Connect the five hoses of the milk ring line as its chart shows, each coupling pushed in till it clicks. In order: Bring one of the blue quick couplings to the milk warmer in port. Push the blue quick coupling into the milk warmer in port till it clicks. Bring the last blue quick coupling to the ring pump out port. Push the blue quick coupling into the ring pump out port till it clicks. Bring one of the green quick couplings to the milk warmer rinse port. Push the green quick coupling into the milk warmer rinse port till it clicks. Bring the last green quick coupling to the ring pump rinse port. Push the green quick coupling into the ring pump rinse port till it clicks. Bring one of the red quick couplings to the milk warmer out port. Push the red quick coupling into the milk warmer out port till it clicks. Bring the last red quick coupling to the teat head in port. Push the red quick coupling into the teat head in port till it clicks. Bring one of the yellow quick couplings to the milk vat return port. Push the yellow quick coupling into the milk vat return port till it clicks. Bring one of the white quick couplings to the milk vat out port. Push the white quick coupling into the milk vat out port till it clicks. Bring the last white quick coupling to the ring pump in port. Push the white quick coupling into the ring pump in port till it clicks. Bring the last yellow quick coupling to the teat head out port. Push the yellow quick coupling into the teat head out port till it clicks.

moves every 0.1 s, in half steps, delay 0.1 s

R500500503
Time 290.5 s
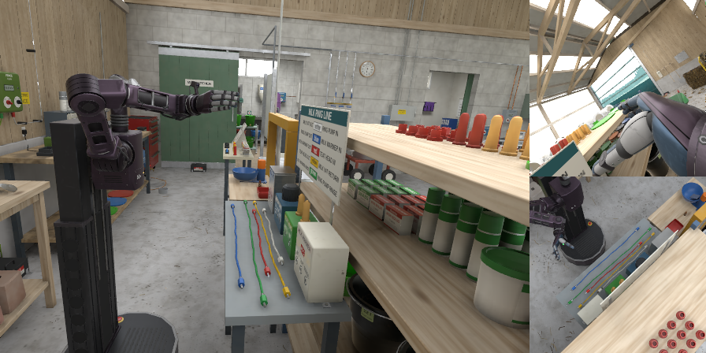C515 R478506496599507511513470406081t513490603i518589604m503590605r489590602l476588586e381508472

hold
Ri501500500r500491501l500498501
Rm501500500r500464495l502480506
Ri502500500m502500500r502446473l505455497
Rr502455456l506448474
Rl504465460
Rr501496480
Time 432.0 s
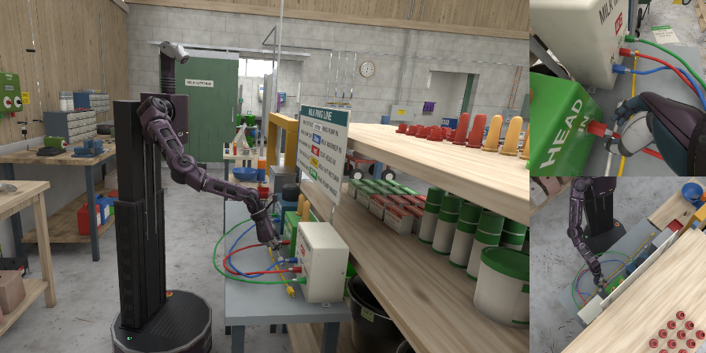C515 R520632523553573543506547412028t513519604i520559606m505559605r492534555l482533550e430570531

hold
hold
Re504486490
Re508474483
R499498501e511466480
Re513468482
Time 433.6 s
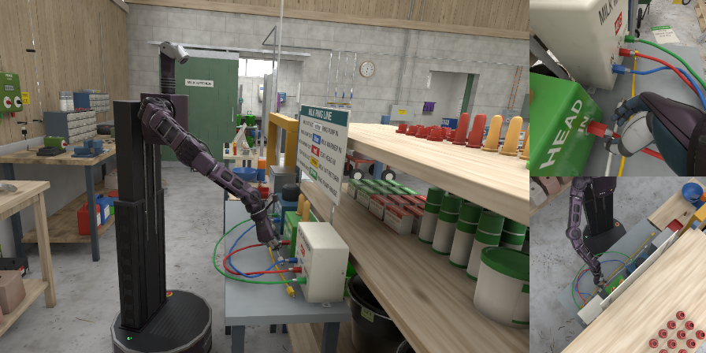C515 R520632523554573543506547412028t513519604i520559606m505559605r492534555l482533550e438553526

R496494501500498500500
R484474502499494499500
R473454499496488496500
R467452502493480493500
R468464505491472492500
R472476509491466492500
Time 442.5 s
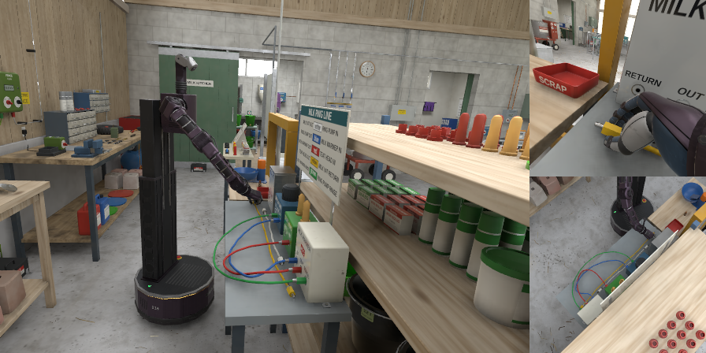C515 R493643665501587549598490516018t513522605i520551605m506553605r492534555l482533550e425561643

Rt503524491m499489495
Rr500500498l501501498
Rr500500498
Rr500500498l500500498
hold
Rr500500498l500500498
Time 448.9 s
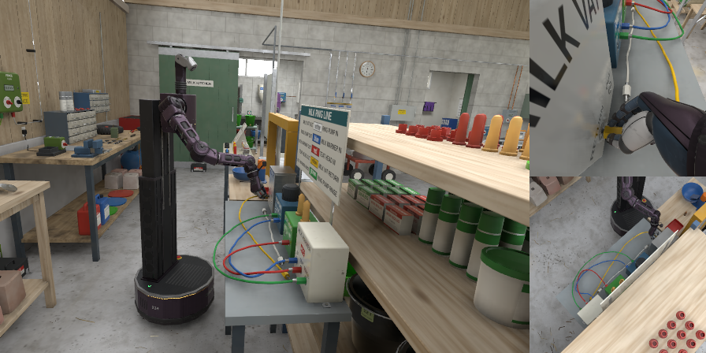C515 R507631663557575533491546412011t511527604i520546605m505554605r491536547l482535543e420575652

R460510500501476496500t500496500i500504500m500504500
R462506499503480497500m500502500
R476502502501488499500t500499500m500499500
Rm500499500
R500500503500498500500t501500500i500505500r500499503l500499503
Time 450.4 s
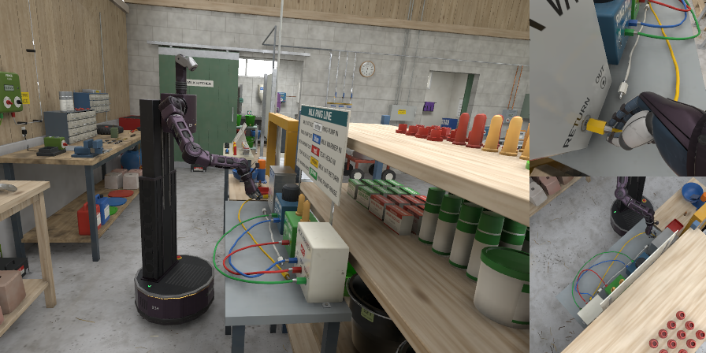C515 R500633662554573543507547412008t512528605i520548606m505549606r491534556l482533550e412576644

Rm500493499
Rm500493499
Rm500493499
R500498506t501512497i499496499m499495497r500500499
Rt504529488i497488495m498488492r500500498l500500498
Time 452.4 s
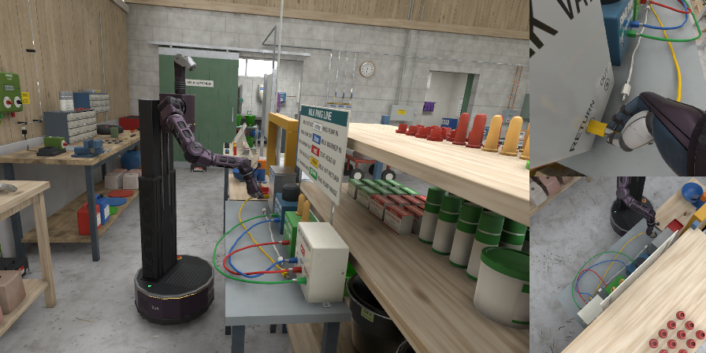C515 R502632662553573542506546412005t511527605i519544605m505544606r492534552l482533547e415575647

hold
R535496515t503518494i499495498m499491495
R521498510t503519494i499494498m499490495
R507500507t503521493i499493498r500500499
R506502506t503521492i499492497m498489494l500500499
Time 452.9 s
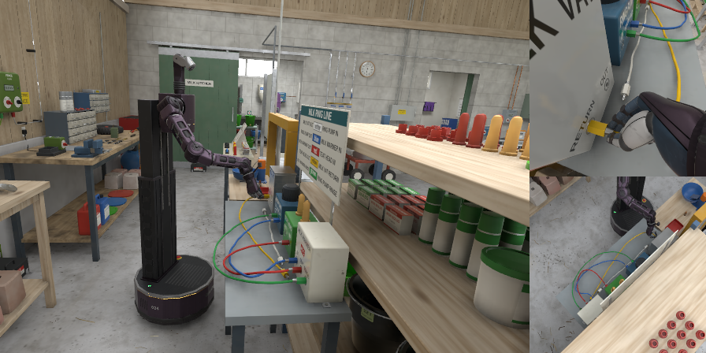C515 R502632662553574542505547412004t511527605i519544605m507544606r492534552l482533547e416575647

R507500507t503523492
R509500508
Rt504525490i498491496m499487493
Rt504525490i498490496
R507500507t504522491i498492496m500489493
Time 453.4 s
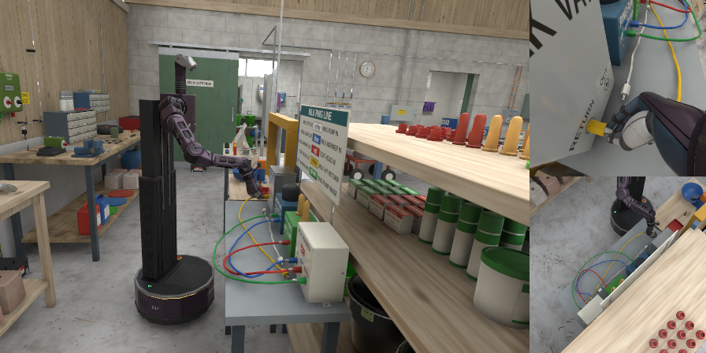C515 R502632662554573542506547412004t510528605i520544605m503545606r492534552l482533547e414576646

R501500504t504510496i500501499m502497497r500500502l500500501
R500500503t503496499i501511500m503509499l500500503
Rt503491500i501515500m502514499
Rt502489501i500515501m502514500r500500502l500499502
Rt501492500i500508500m501509500l500500501
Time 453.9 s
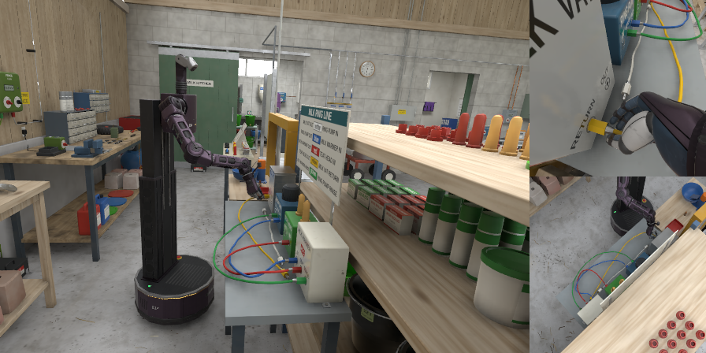C515 R502632662554573543506547412019t513524604i520555605m504555605r492534553l482533549e413576646

Rt500497500m501502500
Ri500499500r500500501
Rt500501500
hold
hold
R497500500
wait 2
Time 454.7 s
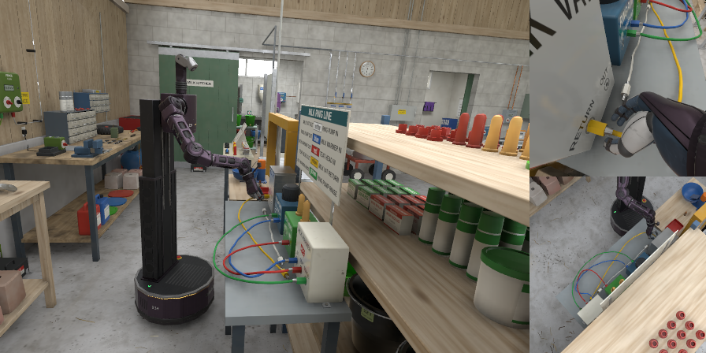C515 R502633662554573543506547412027t513519604i520559605m506559605r492534555l482533550e413576645

R499498501
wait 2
Re506488491
Re513474482
Re520462477
Re522458477
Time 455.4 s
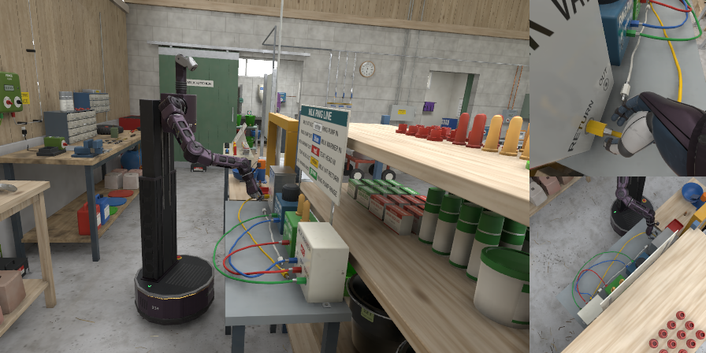C515 R502633662554573543506547412027t513519604i520559605m506559605r492534555l482533550e414574644

R499498501e524458479
Re525458483
Re527458487
Re525458491
Re524462496
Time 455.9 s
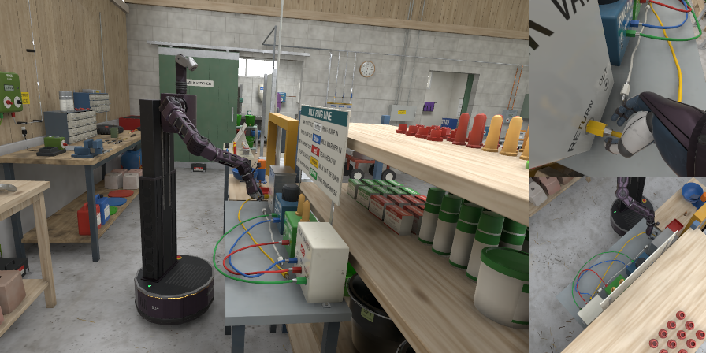C515 R502633662554573543506547412027t513519604i520559605m506559605r492534555l482533550e420563639

hold
hold
hold
R483474500499494499500e481496476
R470450496494488497500e463486455
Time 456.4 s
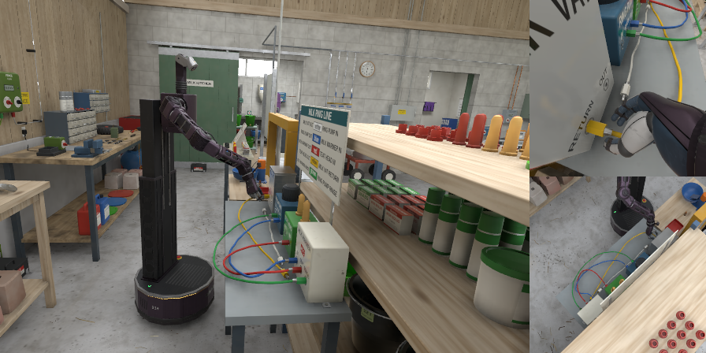C515 R502632662554573543506547412027t513519604i520559605m506559605r492534555l482533550e423559639

R466448483490480493500e459478448
R467460473487472493500
R469474469486466492500
R470478465484462490500
R469484461484462490500
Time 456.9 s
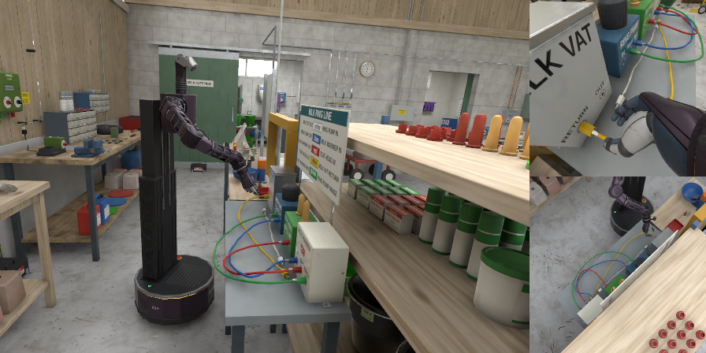C515 R494623657549574546525539411027t513519604i520559605m506559605r492534555l482533550e414554627

R466486455484462490500
R459490448484462490500
R453494440484464490500
R450498437484464490500e445470468
R451498435484464490500
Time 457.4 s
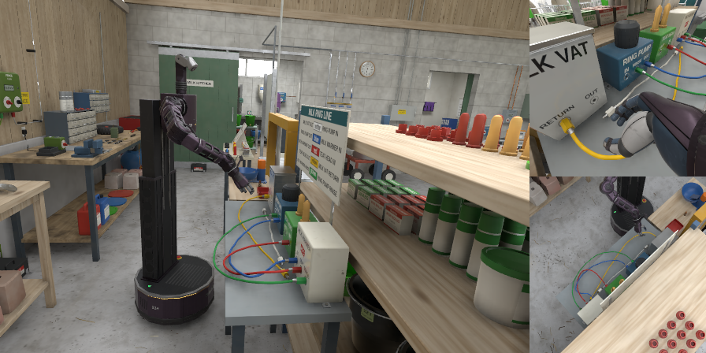C515 R485620644540577550555524420027t513519604i520559605m506559605r492534555l482533550e401548618

R453496437484464490500
R453498437484464490500
R451498435484462490500
R451498435484462490500
R451496435484464490500
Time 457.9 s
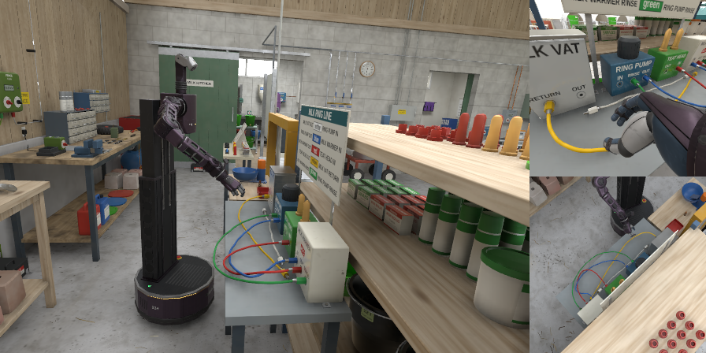C515 R473620628530581551579508439027t513519604i520559605m506559605r492534555l482533550e389542612

R453496437484464490500
R453496437483464492500
R453498440483464492500
R460498447487470493500
R469498461491476494500
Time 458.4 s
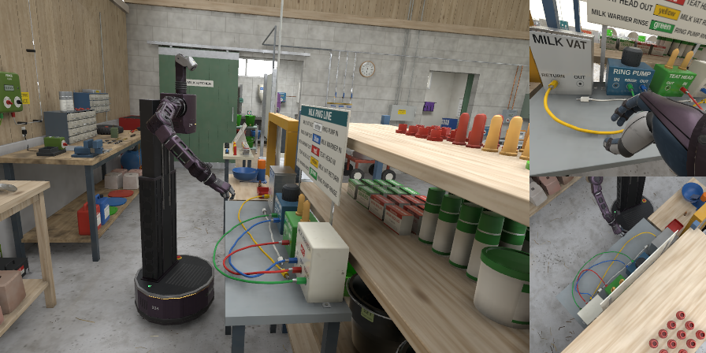C515 R460620611521586547594494467027t513519604i520559605m506559605r492534555l482533550e382539610

R480498478494486497500
hold
hold
R500498503500500500500
hold
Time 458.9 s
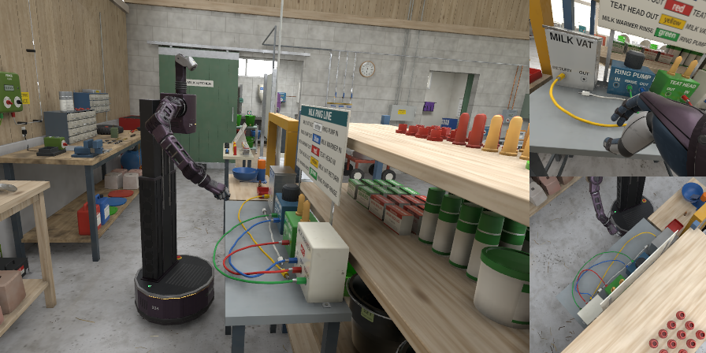C515 R456619605518587545597491478027t513519604i520559605m506559605r492534555l482533550e381539610

hold
B500498504
B502493516
R501500501 B503487533
B505481549
B506476560
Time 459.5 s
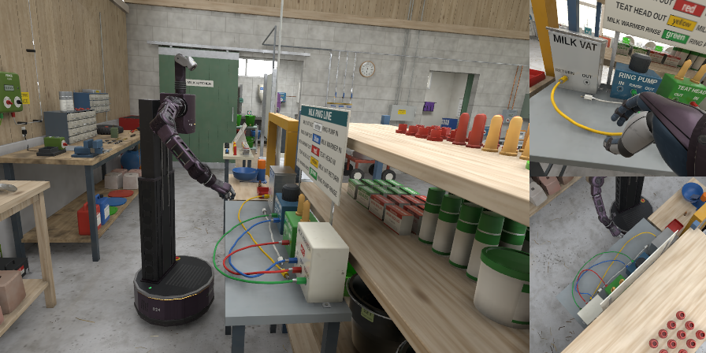C515 R464619608516587546598490485027t513519604i520559605m506559605r492534555l482533550e387539609

B507473565
B507473565
B507475560
B506480550
B504486536
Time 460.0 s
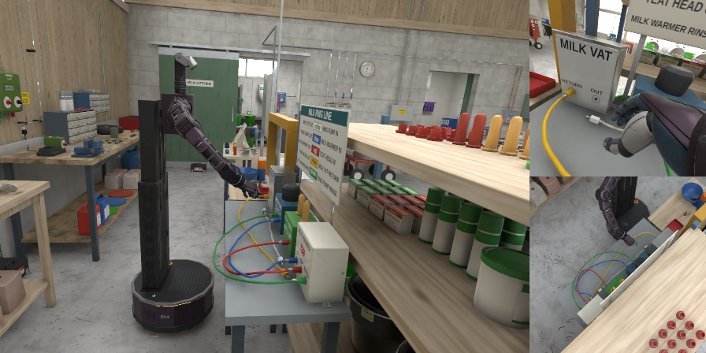C515 R491620620504587549599491508027t513519604i520559605m506559605r492534555l482533550e416539603

B502493519
hold
hold
hold
hold
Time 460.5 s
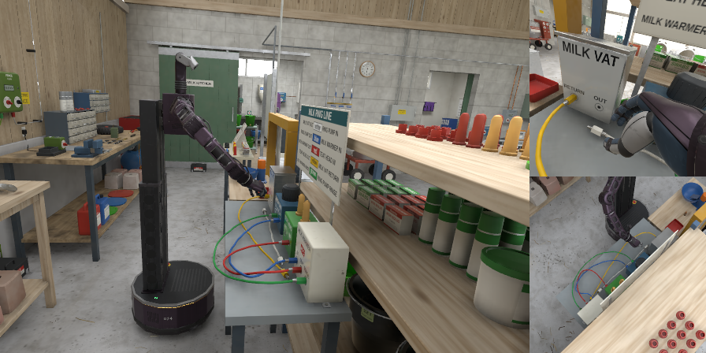C515 R496619624502587549599491513027t513519604i520559605m506559605r492534555l482533550e425539603

hold
hold
hold
hold
hold
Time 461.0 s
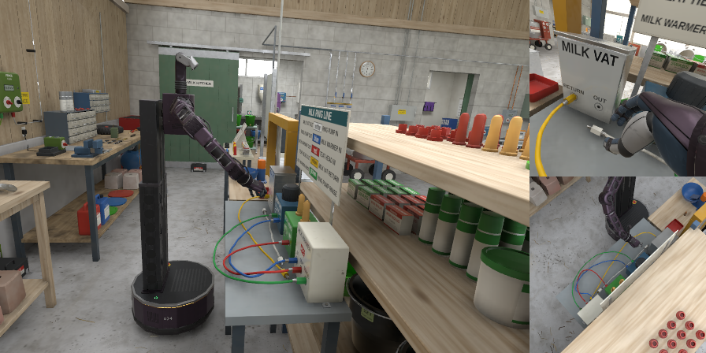C515 R496619624502587549599491513027t513519604i520559605m506559605r492534555l482533550e425539603

hold
hold
R509518511501500490500t500499500i500501500m500501500
R519540521503500477500
R524556529504500470500
R527560529504502470500
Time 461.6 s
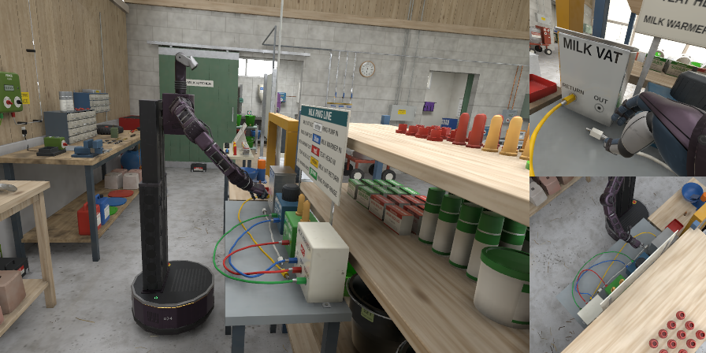C515 R499624626510586550597481513029t513519604i520560605m506560605r492534555l482533550e426544605

R523560531503502477500
R517558534501502484500
R516554535
R514550534
R509534525499500504500
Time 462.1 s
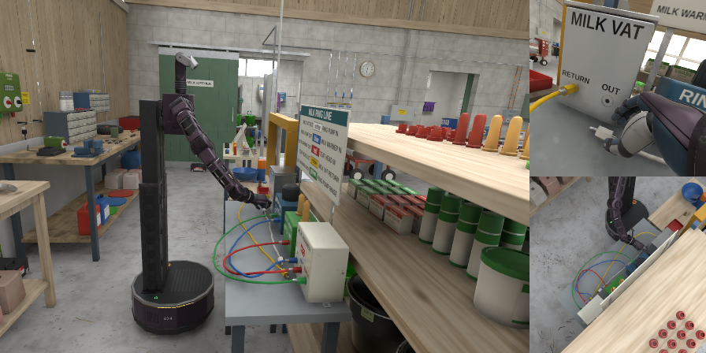C515 R505639634522582552594467512029t513519604i520560605m506560605r492534555l482533550e429562616

R502520516497500514500
R497508506496500518500
R496504501496500518500
R496504501497500517500
R496504501497500517500
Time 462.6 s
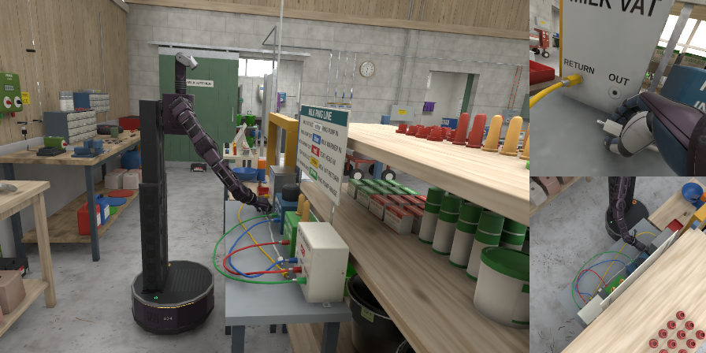C515 R505643636513586550597479512027t514521604i520560605m506560605r492534555l482533550e433564621

R497504503497500517500t498497501
R499504501496500516500t498496501
R499504501497500511500t498494501
Rt497494501
Rt497493501
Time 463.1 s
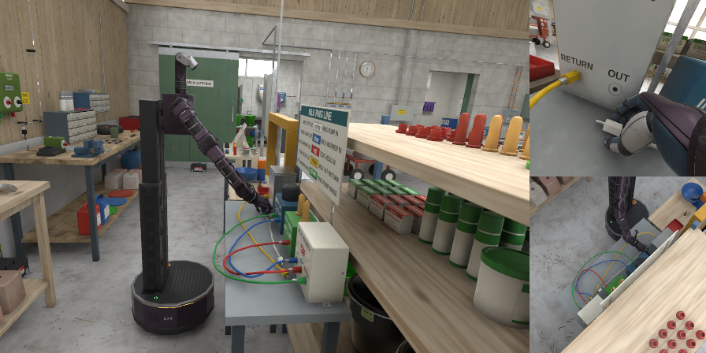C515 R504644636502587549599490512026t514521604i520560605m506560605r492534555l482533550e437561621

Rm499501501
Rt497493501
Rt498502500i500495500m499496500
R500504503t499504500m500495500
hold
R500504503t499505500i500495500m500495500
Rt499504500i500495500m499495500
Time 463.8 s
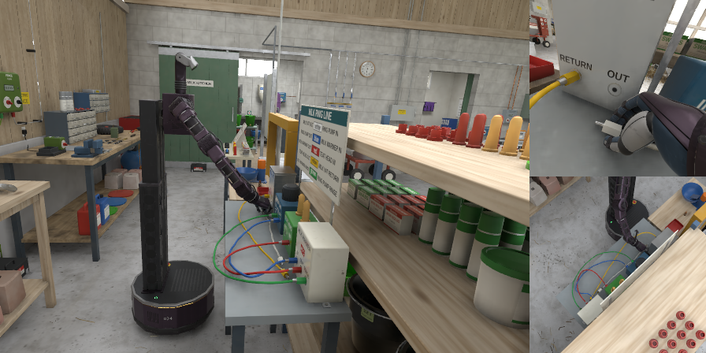C515 R505644636502587549599490512021t513523604i520556605m506557605r492534555l482533550e437561622

Rt499504500i500495500m499495500
Rt500499500i499500500m499494500
hold
R494504503t500507498i499496499m500497499
R494502503t501518495i499491498m499493497r500500498l501500498
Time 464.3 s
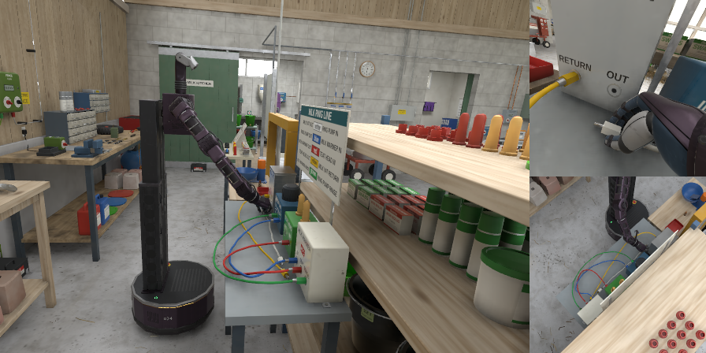C515 R505643636503587549599490512019t513523605i520553606m506555606r492534555l482533550e437561622

R489486503t502525491i499487496m499490495
R477460506t503525490i498487495m499488494r500500497
R461434512500498500500t502520493i498488496m500490496l501500498
R441420526t503522491i498488495m500489495r500500498
R437426550t503521491i498489496m500488495r500500498l500500498
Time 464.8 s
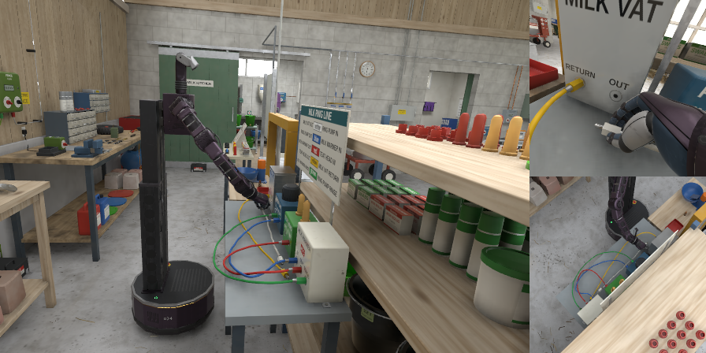C515 R501637637502588548599491513012t513528604i520550605m505554605r492534553l483533548e433553613

R447446582501498499500t503522491r500500498l500500498
R464470588504504501500r500500498
R479486561507520507500
R489494528510532510500r500500498l500501498
R493498507511536511500
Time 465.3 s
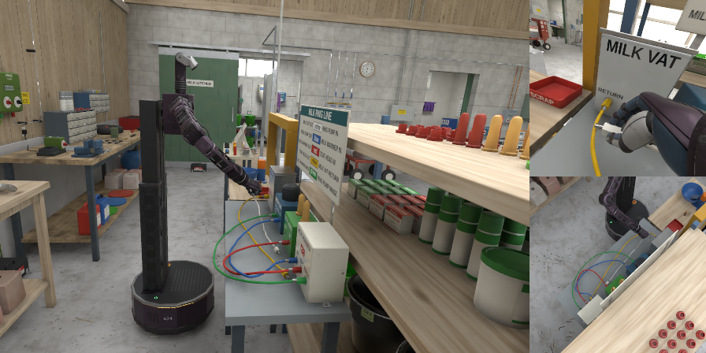C515 R491626652503587550599492508011t512528604i520550605m506553605r492534550l482533545e422547604

R494498497513538510500
R496498496511538508500t503519493i498491497m499490496r500501499l500501499
R497498494510538510500t503515495i499493498m499492497
R499498493510538510500
R499500493510538510500i499492497r499501499
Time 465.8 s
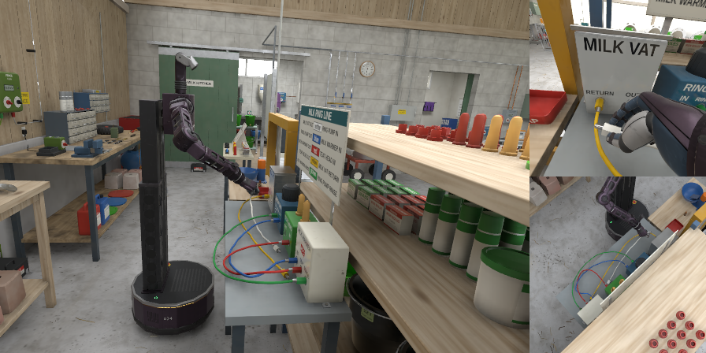C515 R489625652512582555597502476012t512527604i520550605m506554605r492534548l482535543e413554603

R499500493510538510500
R499500493510538510500
R497500492510538510500
R497500492510538510500
R500500492510538510500
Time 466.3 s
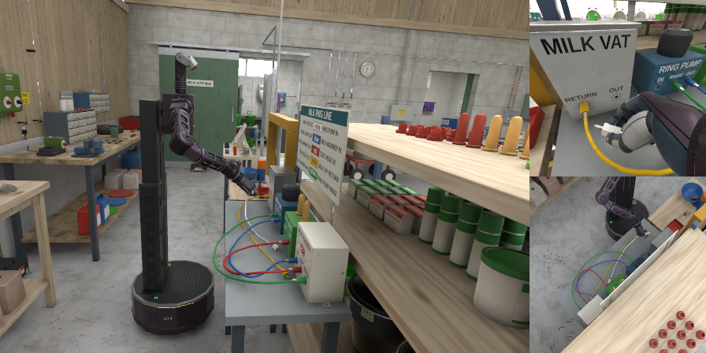C515 R489625649524579557583514446012t512527604i520549605m506554605r491535547l482535543e409558604

R501502493510538510500
R500502494509538511500
R500502492509538511500
R500502492510538510500
R503504491510538510500
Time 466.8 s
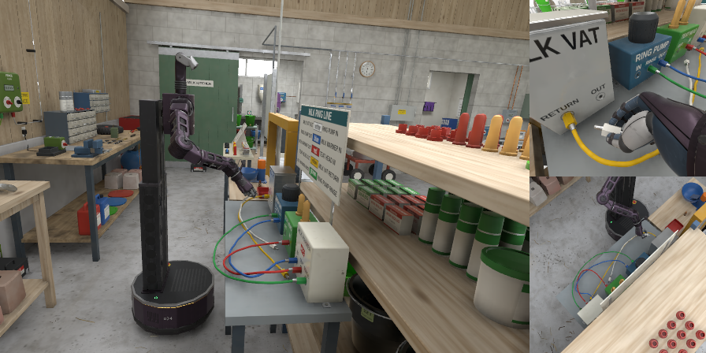C515 R490626647535577554560526424012t512527604i520549605m506554605r491535547l482535543e407563606

R504504493510538510500e507516513
R506506491510538510500
R507508493510538510500t505516495m499491496r500501500
R510512493509538511500
R515514493509538511500
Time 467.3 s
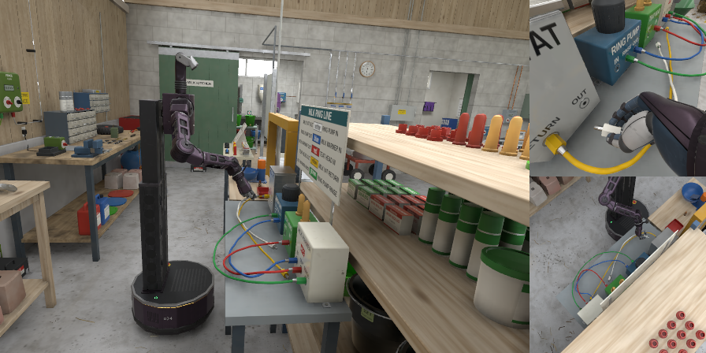C515 R491627644545575548530537412012t512527604i520549605m505554605r491535547l482535543e409568610

R523516491510536510500
R528520491510534510500
R537518497507526507500
R545512502504516504500
R541506507
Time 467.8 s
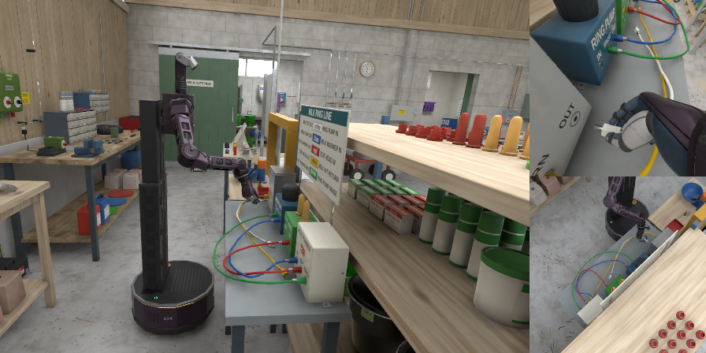C515 R498632641552576540501546411011t513528604i520549605m505554605r491536547l482535543e414575618

R521502504499502501500t503517493i498492497m500490495
Rt502515495i498493498m500491496
R499498501
hold
Ri499493497
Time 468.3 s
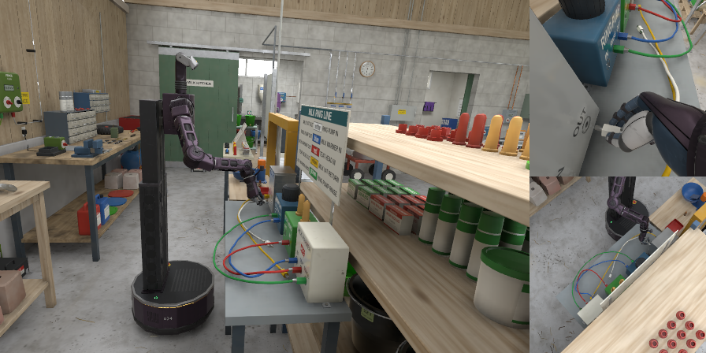C515 R503632642552576538498546411011t513528604i519549605m505554605r491536547l482535543e419576622

R501496501500502497500
R507490501501502496500e503494494
R510490501501500496500
R509494503t503517494
R509498503t503515494i499494498
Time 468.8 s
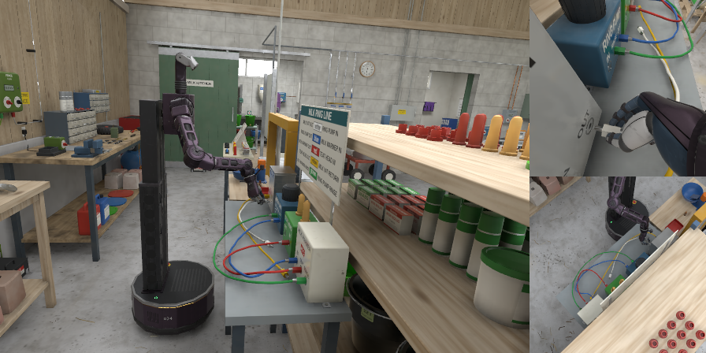C515 R505631642554575539498547412011t513527604i519548605m505553605r491536547l482535543e420576622

R513498504
R517498506500504500500t503515495
R517498506500508503500
R514498506499510504500
R518498507499508504500t504516495
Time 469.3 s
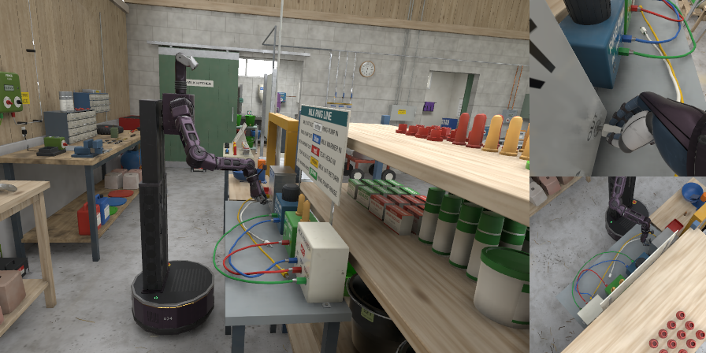C515 R508631642554575538496547412011t512527604i520548605m505554605r491536547l482535543e422576624

R518500507t505519493i499493497m499489495
Rt506521492i499491497m499488495
R509500506500502500500m500486494
Rt507521492
R506500506
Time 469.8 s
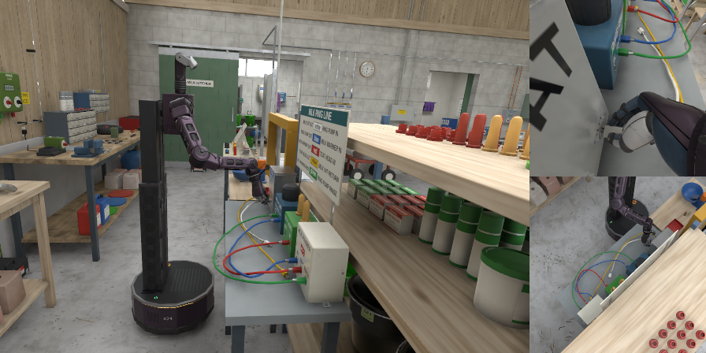C515 R510631642554577535492546412010t511528604i520547605m505554605r491536547l482535543e425577627

Rt506519493m499487495
R504500504t503509498i499497499m499494498
R503500503t500499500i500501500m499500500
R490502502500494497500t500497500i500503500m500502500
R475506500501486493500t500496500i500505500m500504500
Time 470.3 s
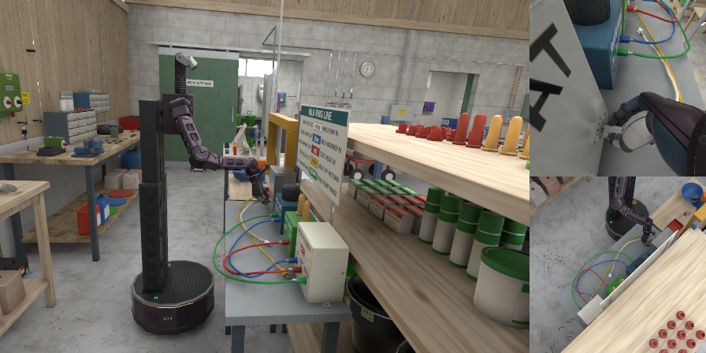C515 R509631642554577535492546412012t511527604i520548605m505556606r491536547l482535543e425577626

R463510497501482490500t501494500i500508500m500504499r500499502l500499502
R463508497501482490500i499508500r500499503l500499503
R475504497500488494500t501497500i499507500m500499499l501498504
R489502500500494497500i500502500m500498500r500499505l501499504
Rl500500503
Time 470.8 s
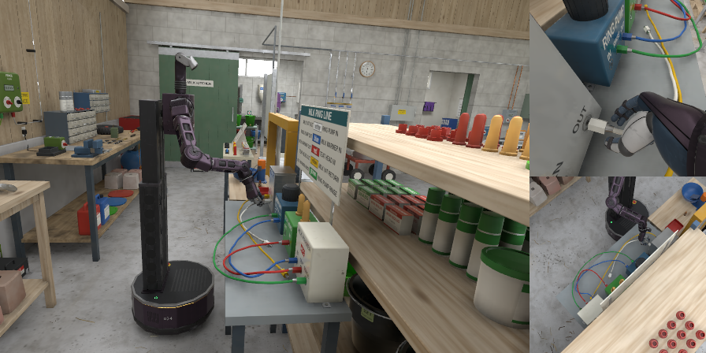C515 R503633642554573542505547412025t512521604i520559605m505559605r491535550l482533546e417576620

Rr500499504l500500502
Rr500500502
Rt501504500i500496500m500495500r500500502l501500502
R497500500
Rm500495500l500500501
Rt500503500i500496500m500495500
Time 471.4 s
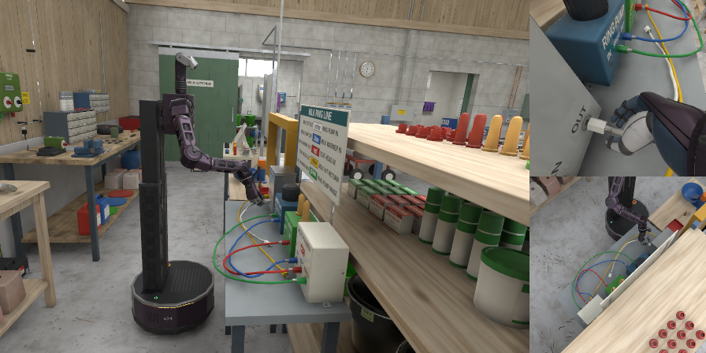C515 R503633642554573542506547412019t512524604i520555605m505555605r492534555l482533550e416576620

R497498503t500503500i500496500m500495500
Rm500495500
Rt500503501i500496501m500495500
Rt500503500i500496500m500494499
Rt500504500i500495500m500494499
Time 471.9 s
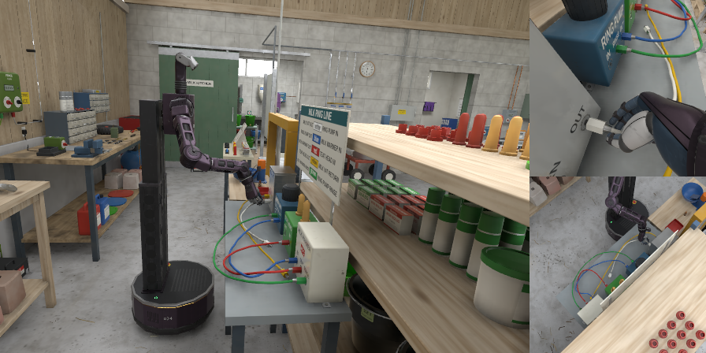C515 R502633642554573542506547412010t513528604i520550605m506549606r492534556l482533550e416576620

Rt500501500i499494500m500493499
Ri499495500
Rt500506498i499497499m499496498
R501500504t501515496i499494497m499492496r500500498l500500499
Rt501513497i499496498m499494497
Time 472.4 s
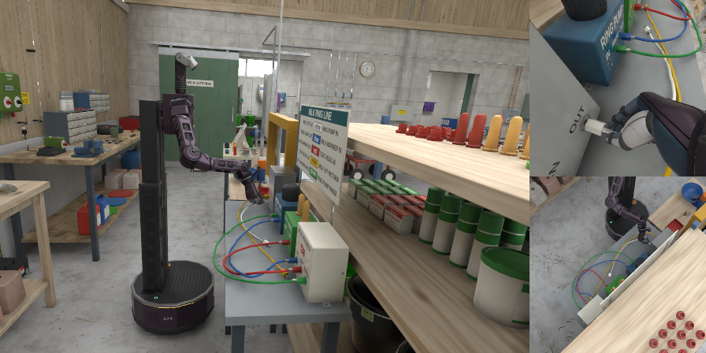C515 R502633641554573542506547412006t513526605i520545606m506545607r492534556l482533550e416576620

Rl501500498
Rr500500499
hold
hold
R503498503
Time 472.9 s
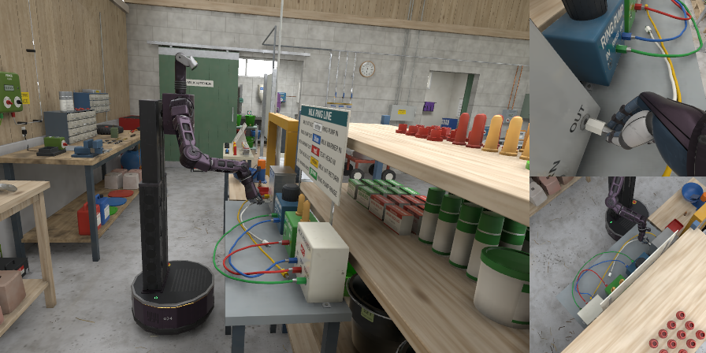C515 R502633642554573542506547412005t513528605i520545605m506546607r492534554l482533548e416576620

R504498501
R509498503
R513498504
R518498507500500500500
R526496508
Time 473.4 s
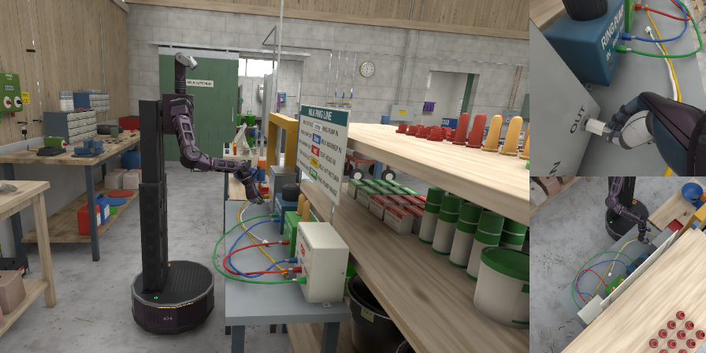C515 R502633642554573542506547412005t512528605i520545605m506546607r492534554l482533548e416576620

R530496510500500500500
R534496511
R538498512e524498513
R541498515
R534500514
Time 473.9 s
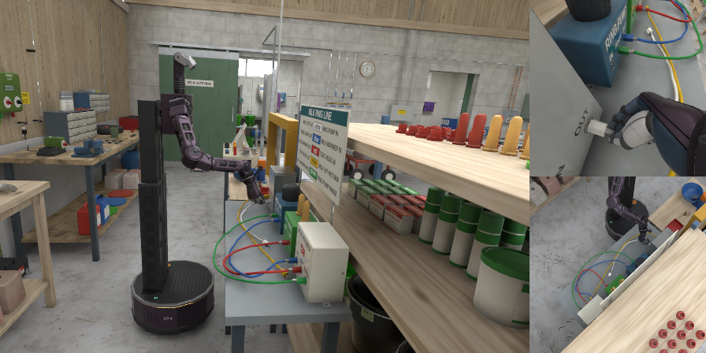C515 R505632641553574542505546412004t509528605i519544605m506546607r492534553l482533548e419576622

hold
R521500513
R506502508
R501504507
hold
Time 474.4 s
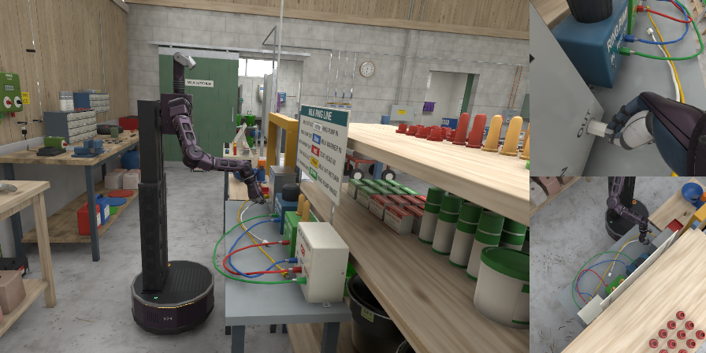C515 R505632641553574542505546412004t509528605i519544605m506546607r492534553l482533548e419576621

hold
R504500507
R503500506t504508497i500499499m499495497
R501500504t504500499i501507500m500504498r500500501l500500501
R499496504500498500500t504493499i501513500m500511498r500500502
